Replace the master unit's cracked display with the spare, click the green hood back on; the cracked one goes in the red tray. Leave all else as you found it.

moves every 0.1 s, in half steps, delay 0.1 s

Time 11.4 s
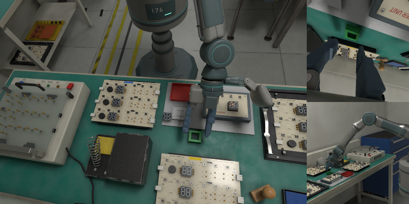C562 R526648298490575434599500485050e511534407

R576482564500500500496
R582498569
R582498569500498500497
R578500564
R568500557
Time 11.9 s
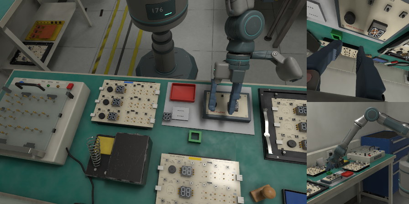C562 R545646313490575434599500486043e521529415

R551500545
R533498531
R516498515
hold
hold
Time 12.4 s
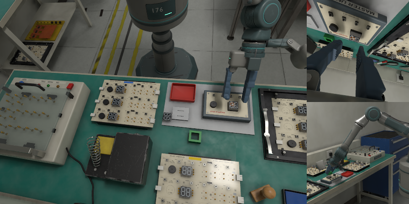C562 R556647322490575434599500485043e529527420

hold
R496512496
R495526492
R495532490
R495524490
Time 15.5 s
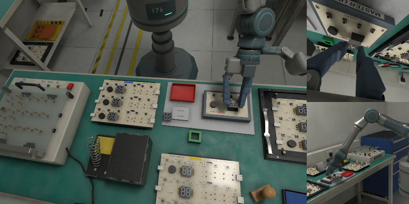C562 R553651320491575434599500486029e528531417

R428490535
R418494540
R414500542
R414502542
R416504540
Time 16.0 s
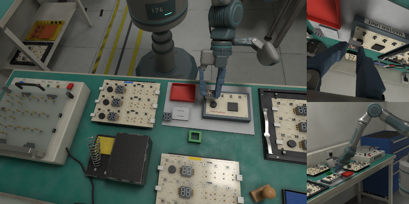C562 R533650329491575434599500486029e519521419

R424508537500500500500
R436514534
R453516524
R470514514500502500500
R487508508
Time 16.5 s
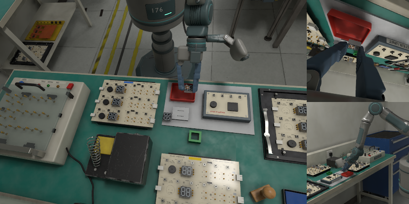C562 R516654337491575434599500485029e510518418

hold
R498498502
hold
R498500502
R496510503
R496524503
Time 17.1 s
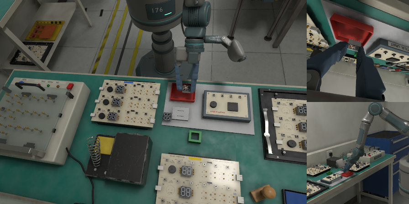C562 R515655338490575435599500485029e509519417

R496526501500502500500
R496520503
R499512504
R499510504
hold
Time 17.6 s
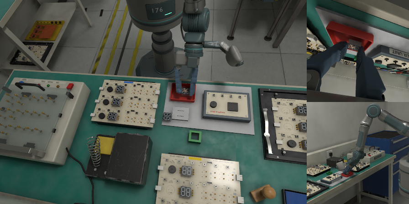C562 R514661338489575435599500484029e510523414

hold
hold
R498500500
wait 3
R498498502498500500512
hold
hold
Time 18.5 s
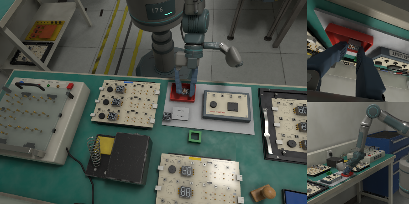C562 R514662338489575434599500484029e510524413

hold
hold
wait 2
R502490502
R505482503
R505464507
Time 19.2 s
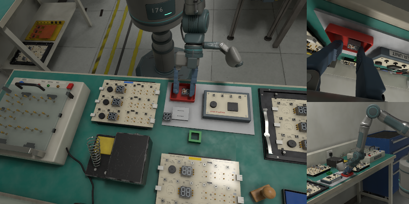C562 R515661338489575434599500484041e511523414

R501452510502496500500
R492458503510484503500
R483474494519470506500
R477488485523460509500
R475498481524456511500
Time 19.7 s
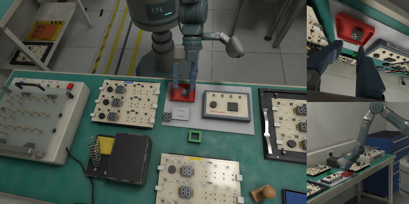C562 R514652338495579439600503496041e505515418

R476504481523454511500
R478504482522456512500
R477502487518464509500
R482502492511470505500
R488502493508474502500
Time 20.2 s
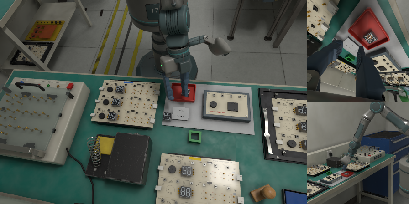C562 R508653333508590456593509536041e495516416

R486502492508470502500
R482502488509460504500
R478502486511454506500
R478502483512452508500
R479502484514452512500
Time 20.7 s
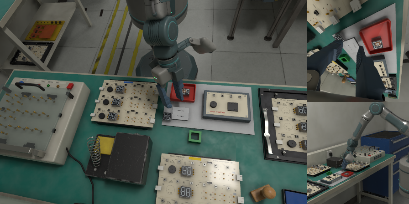C562 R504654330518593468575508565041e488520412

R477502485514452514500
R477502487514454517500
R476500486513454520500
R477500484513456523500
R480500486512462521500
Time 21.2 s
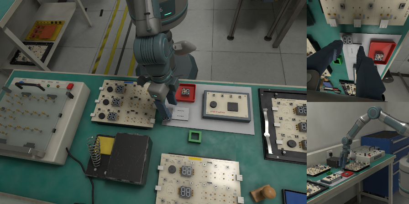C562 R497655325515598489538505592041e486529406

R482500488510468520500
R486498493507478515500
R491498497504486510500
R496498499501494506500
hold
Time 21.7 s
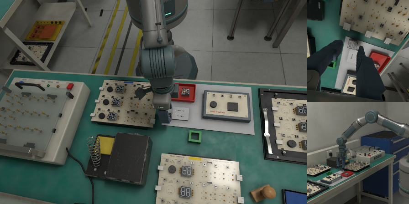C562 R493655322501600500512500599041e488536402

hold
hold
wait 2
R504498504
hold
hold
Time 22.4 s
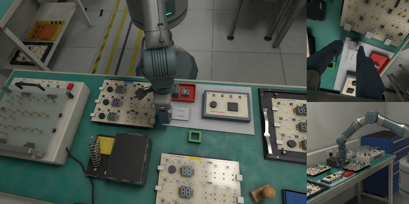C562 R493655322500600500511500599041e489536402

hold
R496512504
R492526505502498500500
R492532505
R496528500
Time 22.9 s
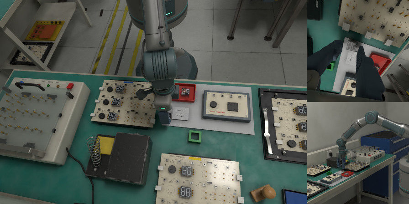C562 R492659323500600500511500599041e488538401

R500520500
R500512498
R500508498
R500506500
hold
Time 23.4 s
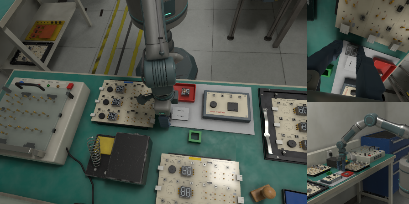C562 R492665322500600501511499599041e488543399

hold
hold
hold
R500498502500500500484
hold
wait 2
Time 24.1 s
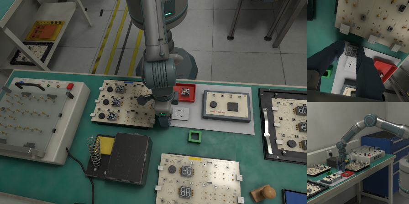C562 R492665322500600501511499599030e488543399

hold
R500498502498500500494
hold
hold
R500478504
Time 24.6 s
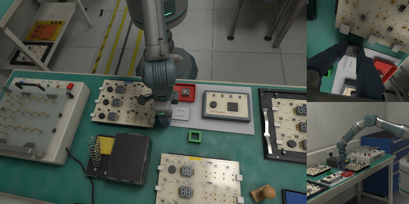C562 R492665322500600500511500599029e488543399

R502456504500502500500
R514438503500510500500
R528438501500522500500
R547460502500536500500
R560484503500548500500
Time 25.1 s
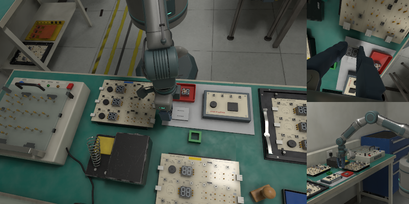C562 R495654322500600500519500598029e490536402

R565498504500554500500
R565498503499554498500
R566498503499554498500
R565496502499554498500
R565496502499554498500
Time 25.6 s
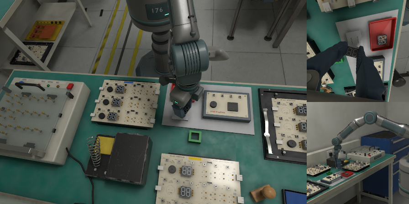C562 R511653322500600500562500578029e499537403

R565496504499552499500
R566496503498554499500
R565498504498554499500
R564498503498554499500
R564498503499554497500
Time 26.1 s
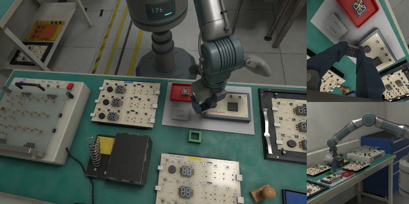C562 R529652323500600500593500538029e508540403

R565496501499554498500
R563498502500550500500
R564502504500540500500
R560506504500528498500
R550508503498514498500
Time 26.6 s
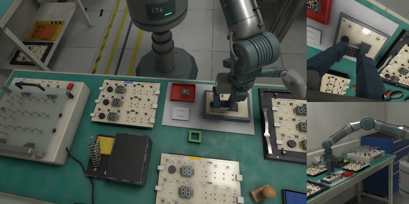C562 R547653323500600501600500492029e517547404

R536506502
R518502502
R504498501
hold
hold
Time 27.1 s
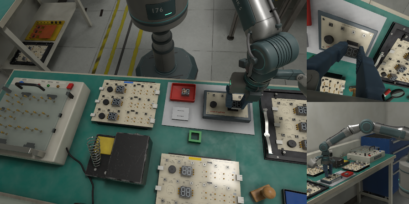C562 R556655323500600500599500486029e521551404

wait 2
R494496503500502500500
hold
R496496503500500500500
R498498502
hold
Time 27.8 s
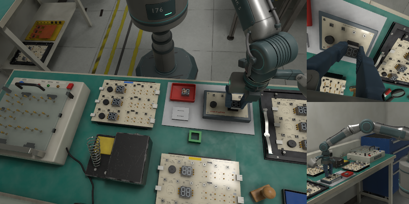C562 R555654323500600500599500486029e521551404

R496498503
R493500507
R491502509
R493506507
R496508503
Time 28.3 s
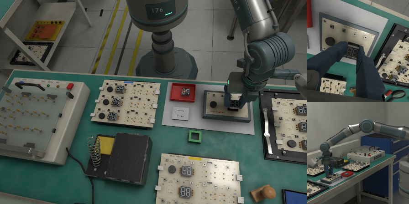C562 R555655324500600500599500486029e521550404

R498508502
R498504502
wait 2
R498498502
hold
R496498503500500500512
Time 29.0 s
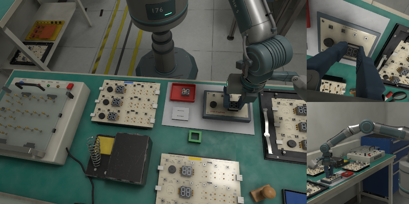C562 R554658324500600500599500486029e521551404

hold
hold
hold
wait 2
R500488502
R500480502
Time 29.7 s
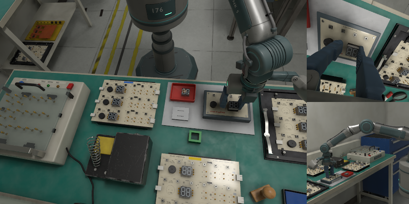C562 R554658324500600500599500486041e521551404

R498474502
R492476503
R482482502
R470492504
R472502504
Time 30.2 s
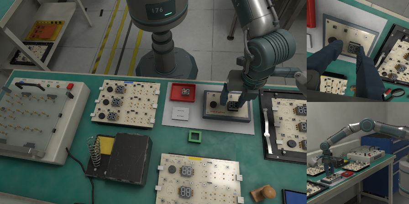C562 R553653324500600500599500486041e520548404

R482506502
R492510503
R497514505
R497520505
R497530506
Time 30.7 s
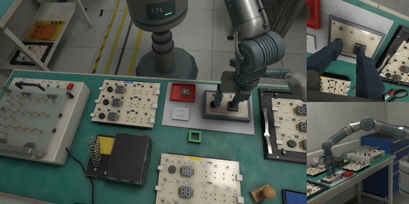C562 R549654324501600500599499486041e518547404

R497530506
hold
hold
R497510507
R497490505
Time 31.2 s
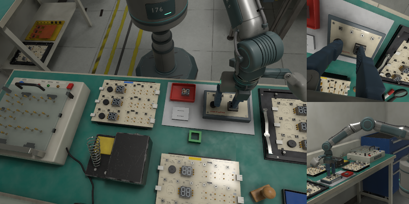C562 R549655324501600499599499486041e518548404

R496468503501498496500
R496452499500496486500
R494462497500496474500
R491486493499494466503
R492500491496494464500
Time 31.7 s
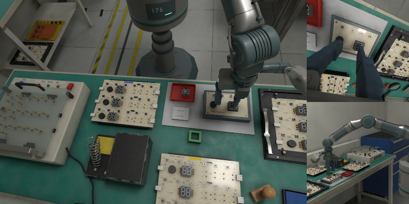C562 R549648323511599500599489488041e514542405

R492500489493496463500
R492500489489498464500
R489500488486500466500
R488500486482502470500
R487500483477504471500
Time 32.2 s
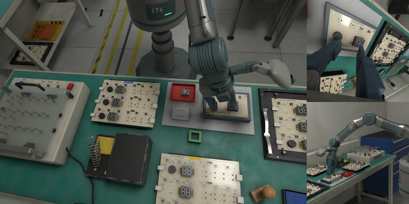C562 R547649320543590493590457494044e503538403

R484500482472508478500
R482500481468512484503
R480502478466514493500
R478504477468516502500
R474504478470516512500
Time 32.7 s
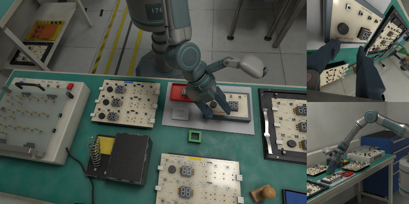C562 R543650314557576467580440501047e496534404

R473504479472516520500
R471504478478514524500
R471506479485514530503
R467506477490514534500
R467506476495512535504
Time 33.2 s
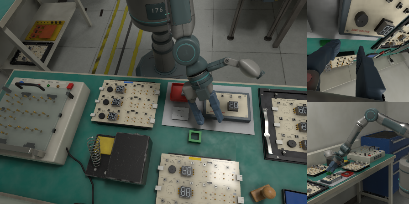C562 R535652307536574443590456501048e500532406

R465506475497512537500
R465506474498512538500
R467504476498512534500
R468504478498512530500
R475502484498510523500
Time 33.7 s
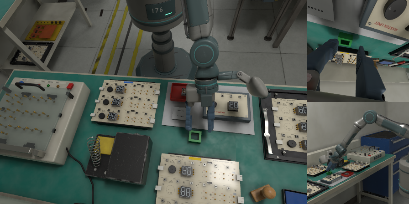C562 R526654300504580440599488491052e506535405

R484500491499508515500
R491496495499504506500
hold
hold
hold
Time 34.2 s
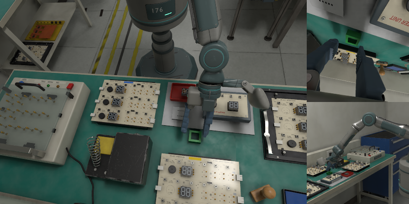C562 R522655297491580440599500485052e509539404

hold
hold
R500498504
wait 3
R497514494500502500500
R497528488500504500500
R495534489
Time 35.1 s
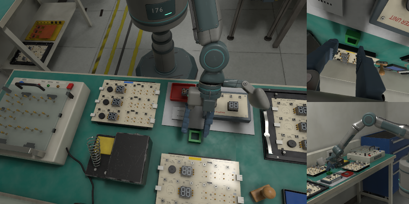C562 R523656296491579440599500485052e509540404

R495524491
R494516497
R494510499
R496506501
R498504500
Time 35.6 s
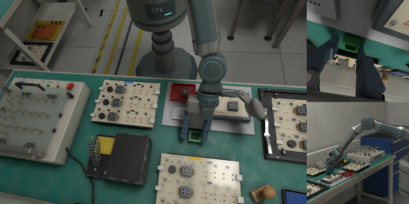C562 R521663294490580440599500484052e509547401

hold
hold
hold
R498498502500500500483
hold
hold
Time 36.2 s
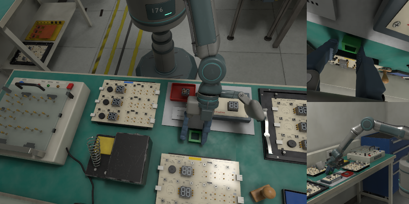C562 R521664293490580440599500484051e509548401

hold
hold
hold
R499498504498500500490
hold
R499498504500500500500
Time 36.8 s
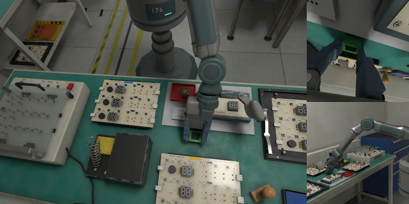C562 R521664293490579440599500484040e509548401

hold
hold
hold
hold
R499480504
R499460504
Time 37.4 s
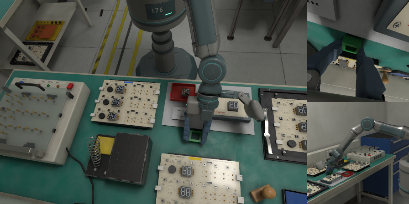C562 R521664293490579440599500484040e509548401

R503438506
R510428513
R534440528
R561464546
R574484556
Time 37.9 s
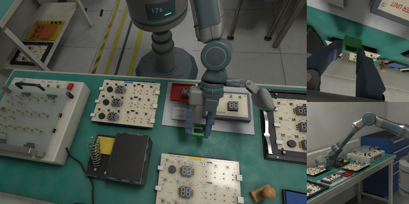C562 R524650296491579440599500484040e510537405

R579492560
R578496560
R574498559
R565502552500500500500
R556504543
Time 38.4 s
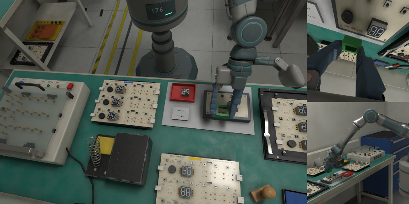C562 R546648311490579440599500484040e522531413

R540508533
R525508523500500500500
R509504511
R502500504
hold
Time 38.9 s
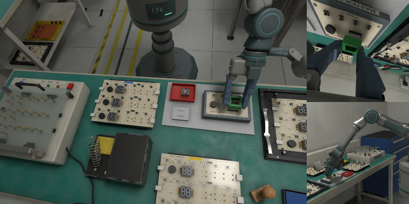C562 R556651318489579440599501483040e528532416

hold
hold
hold
R496496502
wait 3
R498500500500498500500
R498506500
R498508500500498500500
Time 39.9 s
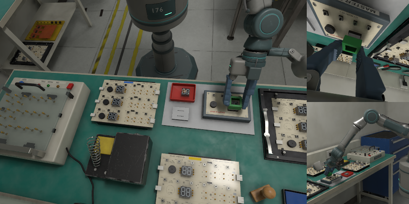C562 R556651318490580440599500484040e528532416

R498508502
R498510502
R498512502
R498510502
R498506502
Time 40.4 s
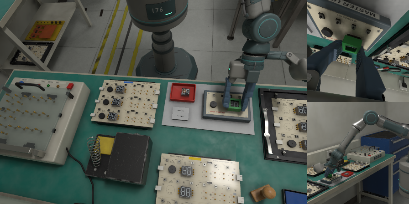C562 R556655318490580440599501485040e529534415

hold
hold
R496502504
R497502506
hold
hold
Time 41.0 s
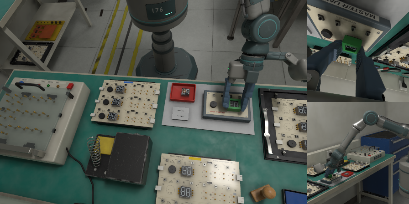C562 R556656318490579440599500485040e529535415

R496496504500500498500
hold
R496496504500500500500
hold
hold
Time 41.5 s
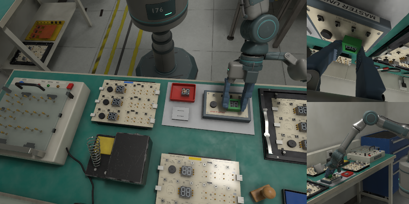C562 R556656318491579440599500485040e529535415

R498500502
R498504502
R498508502
R496514502
R496520502
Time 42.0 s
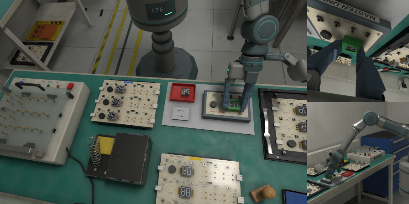C562 R556656318490579440599500485040e529535415

R496526504
R496526504
hold
hold
R496514504
R496502502502500500512
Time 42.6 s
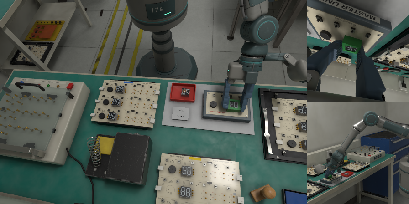C562 R556657318491579439599500485040e529536414

R496500502
hold
hold
hold
hold
R498490504
